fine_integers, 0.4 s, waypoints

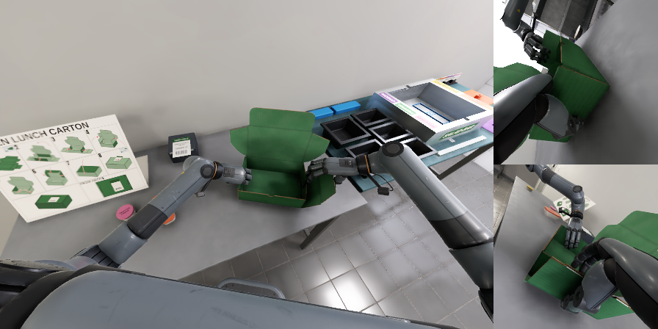R 506 -200 897, 4 34 -94, 9 94 34, 53, tips 16 11 124, 27 80 125, 6 80 125, -16 80 121. L 518 85 820, 44 -20 -87, 4 98 -20, 6, tips 16 -37 122, 24 -58 124, 6 -60 124, -14 -61 121. Base. Head 8 52. Camera 118 9 1447, 61 9 -79, 14 -99 0
50583,-20005,89675,1465,30717,5350,5277,1617,1076,12365,2654,7978,12480,560,8028,12472,-1558,8042,12100,51751,8528,81965,-81,26651,-2887,575,1611,-3667,12244,2449,-5776,12376,560,-6008,12404,-1387,-6149,12079,0,0,0,1408,9091

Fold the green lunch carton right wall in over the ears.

51128,-14405,91453,1452,31295,1228,4727,1719,1573,12365,2643,8016,12481,560,8041,12472,-1593,8023,12099,51813,8768,79681,21,26461,-2745,0,1805,-4371,12044,2448,-5268,12288,560,-5831,12329,-1387,-6045,12087,1,0,-1,1412,9090
